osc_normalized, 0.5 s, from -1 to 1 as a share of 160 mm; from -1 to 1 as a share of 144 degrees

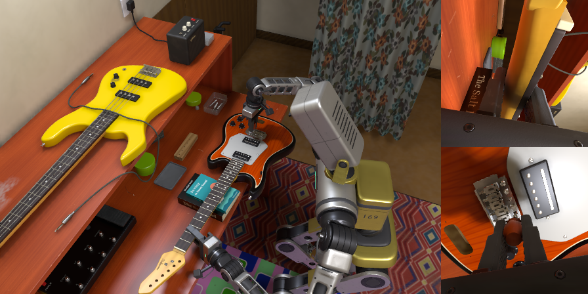R 353 -378 106, 2 5 -100, 44 89 5, 17. L 518 145 85, 78 -63 -2, -2 -6 100, 22. Base. Camera 263 916 1368, 12 -67 -73, -99 -15 -3

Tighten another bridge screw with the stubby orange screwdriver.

[0.014, 0.010, 0.000, 0.007, 0.022, -0.445, 0.82, 0.000, 0.000, 0.000, 0.000, 0.000, 0.000, 1.00, 0.000, 0.000, 0.000]
